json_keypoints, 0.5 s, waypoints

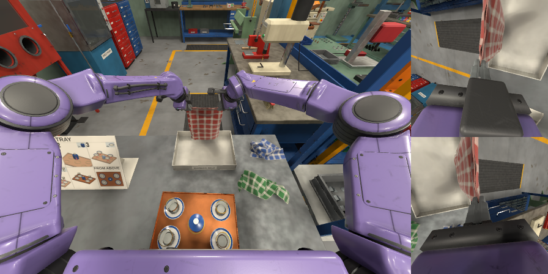R 688 -74 1106, 46 24 -85, 85 15 50, 3. L 686 86 1107, 47 -20 -86, -86 12 -50, 3. Base. Head 0 50. Camera 128 0 1541, 64 0 -77, 0 -100 0
{"right": {"points": [632.8, -102.9, 1208.5, 678.0, -75.5, 1100.2, 697.6, -72.1, 1111.7]}, "left": {"points": [629.3, 110.2, 1209.8, 676.1, 87.3, 1101.1, 695.5, 84.6, 1112.4]}, "base": [0.0, 0.0, 0.000], "head": [0.002, 0.872]}

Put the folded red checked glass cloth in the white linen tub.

{"right": {"points": [558.7, -103.7, 1129.7, 596.3, -76.5, 1018.3, 618.2, -72.8, 1029.4]}, "left": {"points": [555.3, 110.0, 1130.5, 596.3, 86.7, 1019.7, 614.0, 84.4, 1028.5]}}
